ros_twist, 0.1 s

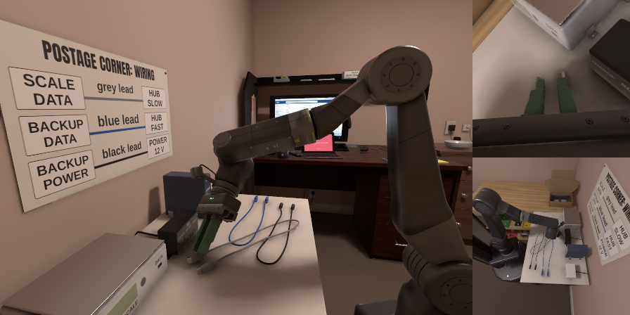R 580 -81 37, 43 55 -71, 51 -80 -31, 17. Camera 551 382 334, -11 -97 -21, -99 12 -2

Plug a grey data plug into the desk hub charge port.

twist: {linear: {x: 0.009, y: -0.014, z: -0.010}, angular: {x: -0.48, y: -0.29, z: 0.00}}
gripper: {position: 0.018}
